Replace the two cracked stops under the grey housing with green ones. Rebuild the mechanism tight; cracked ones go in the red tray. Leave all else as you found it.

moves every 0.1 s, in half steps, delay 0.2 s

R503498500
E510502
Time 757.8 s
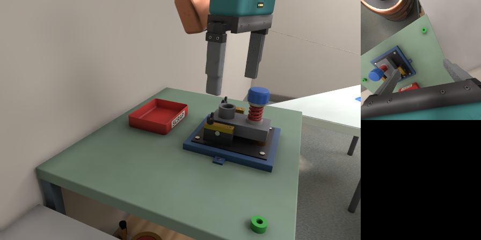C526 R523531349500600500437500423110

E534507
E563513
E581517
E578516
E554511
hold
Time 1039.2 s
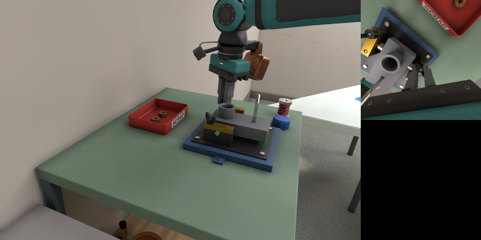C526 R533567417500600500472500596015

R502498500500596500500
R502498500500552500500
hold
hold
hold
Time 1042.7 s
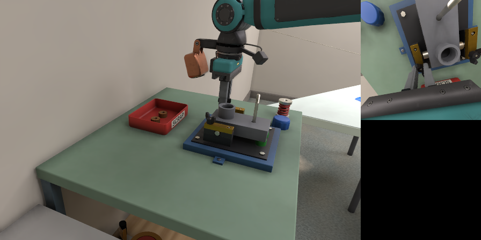C526 R533567417501600500455500410015

R502498499500546500500
R502498499500588500500
R502498499500604500500
R502498499500590500500
R501498499500574500500
R501498498500570500500
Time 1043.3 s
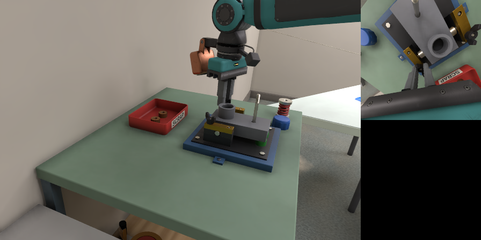C526 R533567417500600500418500442015

R501498498500568500500
R503498499500568500500
R503498499502568501500
R500498500502566500500
R500498500500554500500
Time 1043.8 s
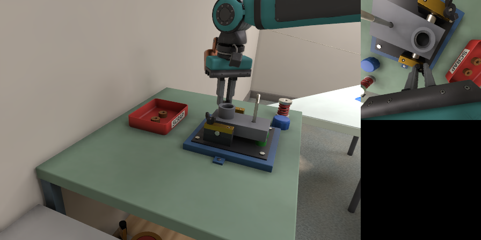C526 R533567417500600500402500482015

R502498498500500500500
hold
hold
hold
hold
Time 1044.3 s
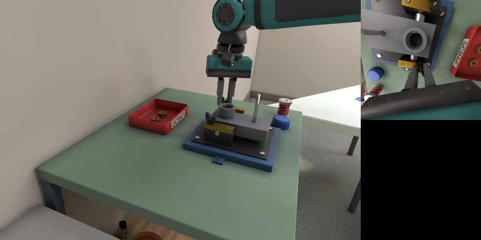C526 R534567417500600500400500498015

R502498498500498500529
hold
hold
hold
hold
